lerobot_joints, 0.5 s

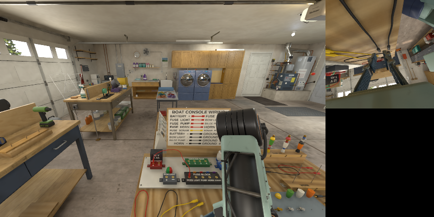R joints 9 41 -33 136 61 74 -4, 293 13 43, 4 79 -62, -100 6 0, 24. Torso joints 326. Base. Camera 13 136 684, 94 1 -34, 1 -100 0
{"j1.pos": 8.8, "j2.pos": 41.0, "j3.pos": -33.2, "j4.pos": 135.6, "j5.pos": 61.5, "j6.pos": 74.3, "j7.pos": -3.6, "grip.pos": 18, "t1.pos": 326.4, "forward.pos": 0.0, "left.pos": 0.0, "turn_left.pos": 0.0}

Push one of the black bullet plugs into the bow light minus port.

{"j1.pos": 8.5, "j2.pos": 44.6, "j3.pos": -29.9, "j4.pos": 136.0, "j5.pos": 65.9, "j6.pos": 71.9, "j7.pos": -6.3, "grip.pos": 18, "t1.pos": 326.4, "forward.pos": 0.0, "left.pos": 0.0, "turn_left.pos": 0.0}
